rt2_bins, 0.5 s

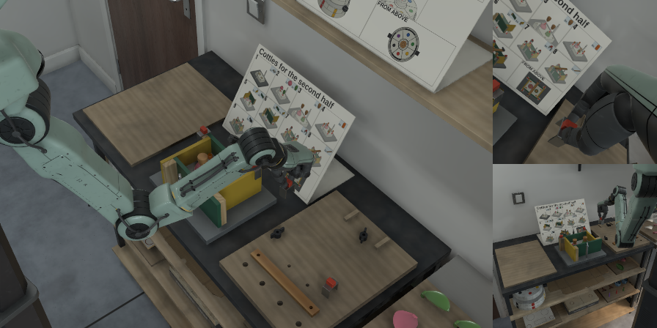R 587 -286 198, 4 -1 -100, 99 -10 4, 2, tips 21 40 148, 22 68 150, 8 54 75, -13 52 68. Camera -315 -942 1434, 51 46 -73, 67 -75 0

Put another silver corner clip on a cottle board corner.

0 61 198 128 129 127 114 254 128 128 128 128 128 128 128 128 128 128 128 128
